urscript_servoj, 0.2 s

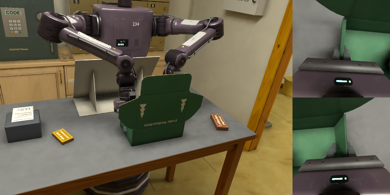R joints 100 32 -117 110 -62 -21 -14, 500 -112 42, 38 0 -93, -1 -100 0, 33. L joints 100 31 -117 109 -60 -20 -16, 506 106 42, 38 -1 -92, -2 -100 0, 8. Torso joints 704. Base. Camera 1250 -422 593, -80 40 -44, 41 91 8
servoj([1.7423, 0.5594, -2.0338, 1.9173, -1.0754, -0.3626, -0.2490]) # right
rq_move(178) # right
servoj([1.7516, 0.5338, -2.0463, 1.8962, -1.0557, -0.3524, -0.2803]) # left
rq_move(236) # left
set_torso([0.704])
set_base([0.000, 0.000, 0.0000])

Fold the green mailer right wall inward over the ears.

servoj([1.7436, 0.5709, -2.0363, 1.9173, -1.0719, -0.3609, -0.2626]) # right
rq_move(252) # right
servoj([1.7419, 0.5375, -2.0523, 1.8871, -1.0397, -0.3496, -0.2959]) # left
rq_move(255) # left
set_base([0.000, 0.000, -0.0002])
